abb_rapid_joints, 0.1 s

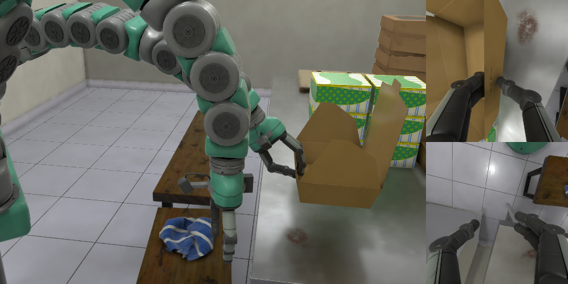R joints 39 10 3 26 -7 15 -103, 443 -557 842, 0 0 -100, 39 92 0, 61, tips 0 -40 146, 12 38 147, -12 38 147. L joints -23 23 -16 9 -2 12 21, 714 -428 868, 52 -40 -76, -60 47 -65, 0, tips 0 7 146, 12 -10 147, -12 -10 147. Camera 87 -1112 1305, 47 80 -38, 86 -50 2
T_ROB_R: MoveAbsJ [38.9,10.1,3.0,26.2,-7.5,14.9,-103.4], vmax, fine, tool0;
T_ROB_R: g_MoveTo 60.7;
T_ROB_R: Set_thumb [0.0,-39.6,145.9];
T_ROB_R: Set_index [11.5,38.3,146.8];
T_ROB_R: Set_middle [-11.5,38.0,146.8];
T_ROB_L: MoveAbsJ [-23.4,22.5,-16.1,8.6,-2.0,12.0,21.2], vmax, fine, tool0;
T_ROB_L: g_MoveTo 0.0;
T_ROB_L: Set_thumb [0.0,6.7,145.9];
T_ROB_L: Set_index [11.5,-9.8,146.8];
T_ROB_L: Set_middle [-11.5,-10.0,146.8];

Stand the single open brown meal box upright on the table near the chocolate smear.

T_ROB_R: MoveAbsJ [39.0,10.2,3.1,26.2,-7.5,15.0,-103.5], vmax, fine, tool0;
T_ROB_R: g_MoveTo 60.9;
T_ROB_R: Set_thumb [0.0,-40.4,145.8];
T_ROB_R: Set_index [11.5,38.4,146.6];
T_ROB_R: Set_middle [-11.5,37.9,146.9];
T_ROB_L: MoveAbsJ [-31.4,25.8,-10.6,5.3,-8.1,13.6,20.1], vmax, fine, tool0;
T_ROB_L: Set_thumb [0.0,-1.5,142.5];
T_ROB_L: Set_index [11.5,-3.2,144.0];
T_ROB_L: Set_middle [-11.5,-3.3,144.1];
